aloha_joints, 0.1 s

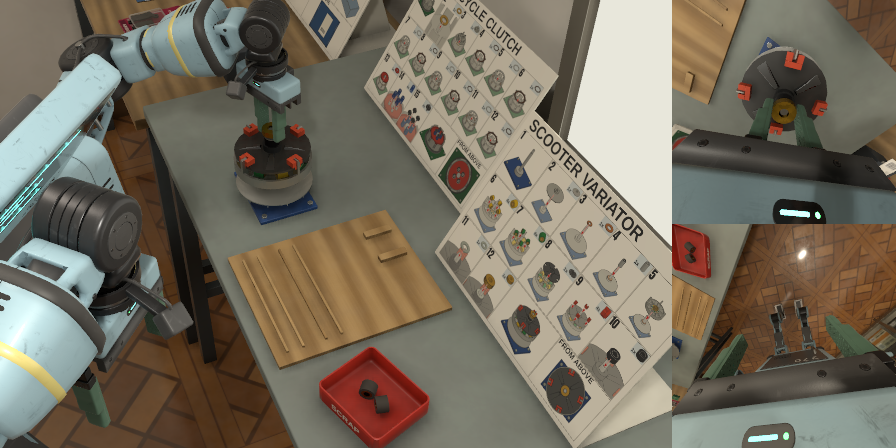R joints 159 15 -81 93 -50 104 -94, 365 -20 1204, 0 0 -100, 0 -100 0, 110. L joints -51 64 101 107 92 -110 -125, 233 640 988, 0 0 -100, -90 44 0, 30. Torso joints 375. Base. Camera 750 -457 1946, -24 67 -70, 94 34 0
[-0.888, 1.121, 1.756, 1.862, 1.599, -1.918, -2.184, 0.28, 2.767, 0.266, -1.418, 1.626, -0.872, 1.820, -1.638, 1.00, 0.375, 0.000, 0.000, 0.000]

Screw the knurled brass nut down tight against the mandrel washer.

[-0.871, 1.123, 1.745, 1.863, 1.592, -1.925, -2.629, 0.19, 2.765, 0.266, -1.419, 1.628, -0.873, 1.819, -1.638, 1.00, 0.375, 0.000, 0.000, 0.000]
